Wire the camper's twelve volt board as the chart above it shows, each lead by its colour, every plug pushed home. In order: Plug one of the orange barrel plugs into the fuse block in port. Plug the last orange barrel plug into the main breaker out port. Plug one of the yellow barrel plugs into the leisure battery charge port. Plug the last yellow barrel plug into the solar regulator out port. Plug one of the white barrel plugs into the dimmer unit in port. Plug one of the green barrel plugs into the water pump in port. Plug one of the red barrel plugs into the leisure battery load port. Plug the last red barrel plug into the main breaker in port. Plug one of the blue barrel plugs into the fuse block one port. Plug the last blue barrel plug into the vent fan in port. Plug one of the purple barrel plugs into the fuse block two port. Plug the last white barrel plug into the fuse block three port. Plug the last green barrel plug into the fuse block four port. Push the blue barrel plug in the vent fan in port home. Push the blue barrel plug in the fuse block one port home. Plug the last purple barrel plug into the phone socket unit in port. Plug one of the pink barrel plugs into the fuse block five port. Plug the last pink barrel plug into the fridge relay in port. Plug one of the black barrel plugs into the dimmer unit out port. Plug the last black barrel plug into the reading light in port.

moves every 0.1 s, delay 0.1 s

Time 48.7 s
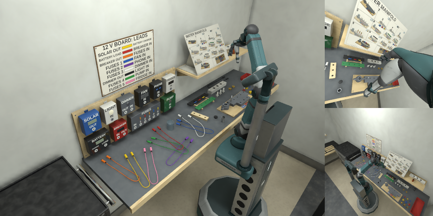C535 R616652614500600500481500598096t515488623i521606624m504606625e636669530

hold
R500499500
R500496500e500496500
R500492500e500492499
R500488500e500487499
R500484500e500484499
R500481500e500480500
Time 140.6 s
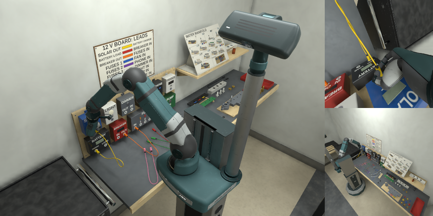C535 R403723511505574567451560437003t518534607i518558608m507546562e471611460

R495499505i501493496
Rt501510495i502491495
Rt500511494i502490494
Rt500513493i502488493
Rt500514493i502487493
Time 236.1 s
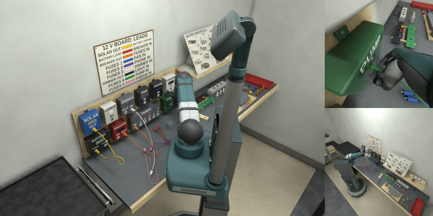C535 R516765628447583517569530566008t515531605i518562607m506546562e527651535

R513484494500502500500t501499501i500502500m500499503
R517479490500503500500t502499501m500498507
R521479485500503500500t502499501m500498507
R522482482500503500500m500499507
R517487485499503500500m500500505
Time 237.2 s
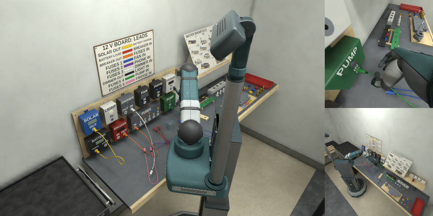C535 R528753620448583521573530561009t517529606i518564607m506543574e533637529

B500500499
B500500493
B500500481
R501500500 B500500467
B500500454
R501500500 B500500443
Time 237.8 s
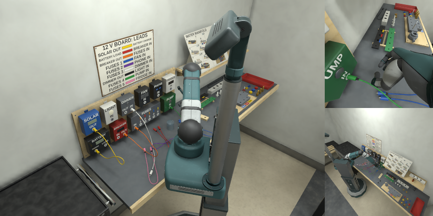C535 R543753620450583526578530555009t517529606i518564607m506543574e540637530

B500500434
R501500500 B500500429
B500500425
B500500423
B500500424
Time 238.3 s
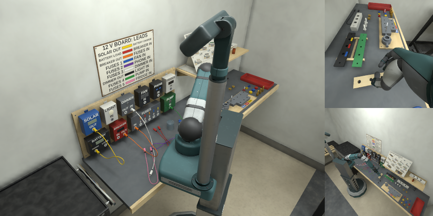C535 R592753614460583539591530530009t517529606i518564607m506543574e561637529

B500500428
B500500435
B500500444
B500500455
R499500500 B500500468
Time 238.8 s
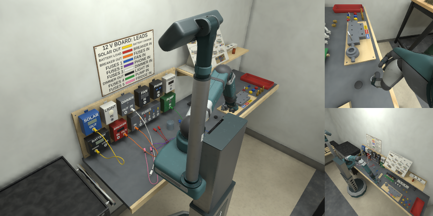C535 R623753601468583546595530512009t517529606i518564607m506543574e578637523

B500500481
R499500500 B497500493
R499500500 B486500499
B471500501
B458500500
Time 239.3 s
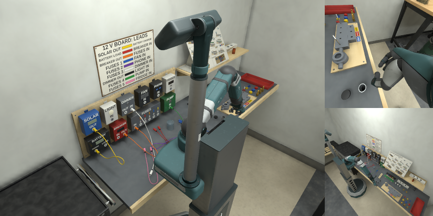C535 R631753595470583547595530508009t517529606i518564607m506543574e585637518

R502499498 B452500500
B454500500
B465500499
B481500499
hold
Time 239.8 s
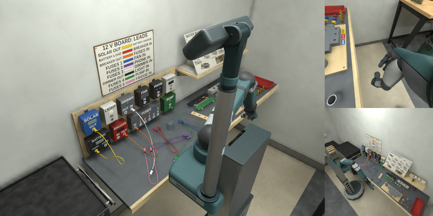C535 R647753580469583547595531508009t517529606i518564607m506543574e599637504

hold
hold
hold
hold
hold
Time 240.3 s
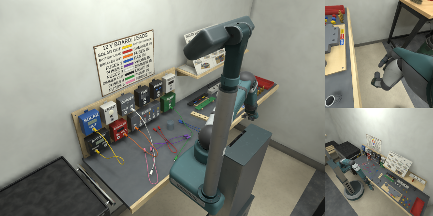C535 R647753581469583547595530508009t517529606i518564607m506543574e599637504

hold
hold
R495496499500499500500t500497500i499503500
R487492500500498499500i499504500
R473490499501496499500
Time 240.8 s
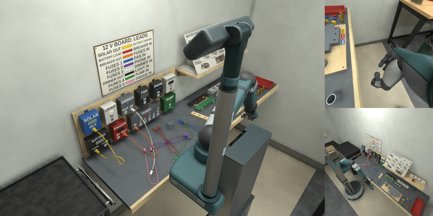C535 R644752581469583547595530510012t517527606i517567607m506543574e598635504

R460490498502494499500
R446492497502492498500
R436495497502489498500
R431498497503488498500
R430499498503488498500
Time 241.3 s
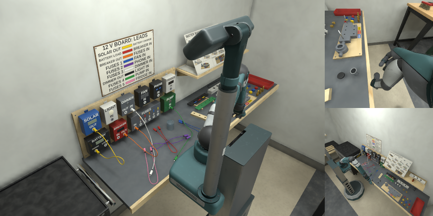C535 R616748579465582545593525526014t517527606i517568607m506543574e586624504

R429500498503487498500
R428500497503486498500
R428500497503486499500
R428500497503486499500
R428500498503485499500
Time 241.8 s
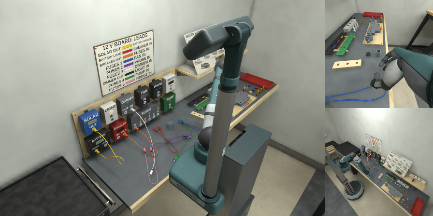C535 R580748577458581540585520549014t517527606i517568607m506543574e570620507

R428500498504485499500
R428500498504484499500
R427500497504484499500
R427500497503484500500
R428500497503484500500
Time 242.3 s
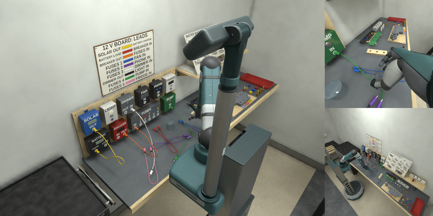C535 R540748575448580531566514574014t517527606i517568607m506543574e552620509

R428500497504484500500
R427501497504484500500
R428505498504485501500
R430512499504486501500
R435525501503487501500
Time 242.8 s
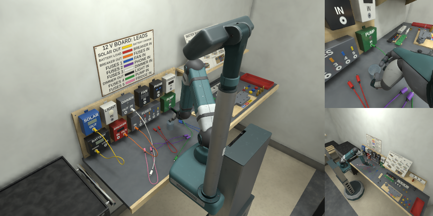C535 R507750574442578522545508589014t517527606i517568607m506543574e534624510

R443536503502489501500
R457541505502492501500
R471540506502495500500
R483531505501497500500
R491520504
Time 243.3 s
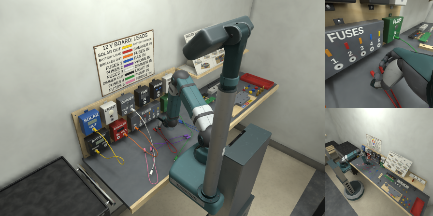C535 R487769576439578516533506594014t517527606i517568607m506543574e521644517

R496510502
hold
hold
hold
R496502506500500500500
R490505512500499500500
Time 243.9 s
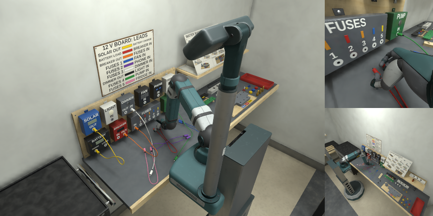C535 R485772577439577516532506595014t517527606i517568607m506543574e520647518

R483509518
R481512521500498500500
R490513511500499500500
R502510498
R511505488
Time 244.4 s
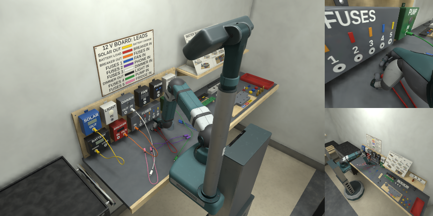C535 R480777583439578515530506595014t517527606i517568607m506543574e518654519

R514502484500501500500
R511504487
R506507492
R503506496
Rt500499501i500500501
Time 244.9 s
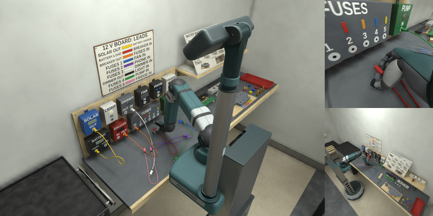C535 R484779578439577516531505595014t517527606i518568607m506543574e519654519

Rm500501501
hold
hold
Ri498501502
Rt501505500i500496502
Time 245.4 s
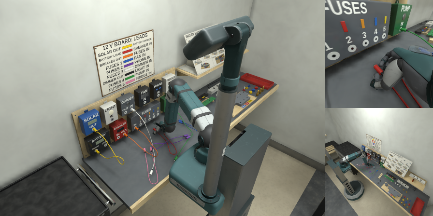C535 R484779578439577516531505595015t517526607i518567607m506544575e519654519

R500504498i500496501
Ri500495500m500500499
Rt500503500i500495500
Ri500495500
Rt500498500i500496501
